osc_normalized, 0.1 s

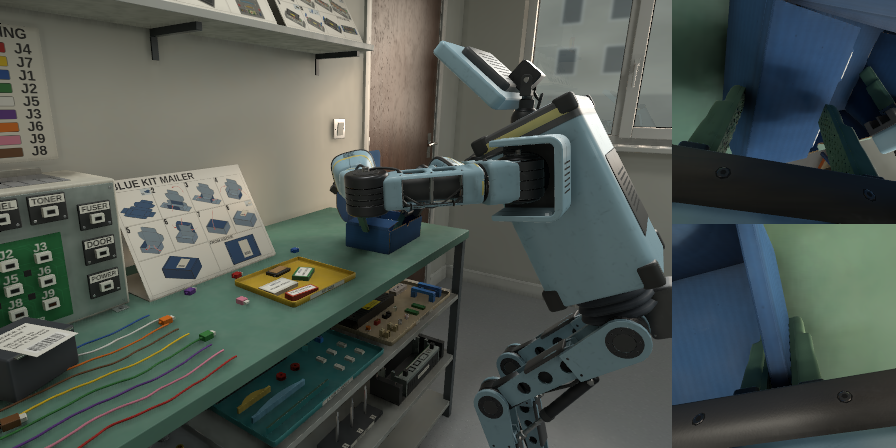R 544 -111 22, 44 1 -90, 3 -100 0, 11. L 532 105 94, 2 -50 -87, 4 -87 50, 65. Base. Camera -158 1274 441, 56 -79 -26, -82 -58 0

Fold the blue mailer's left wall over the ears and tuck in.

[0.000, 0.000, 0.000, 0.000, 0.000, 0.000, 0.81, -0.005, -0.003, -0.037, 0.198, 0.006, -0.002, -0.04, 0.000, 0.000, 0.000]
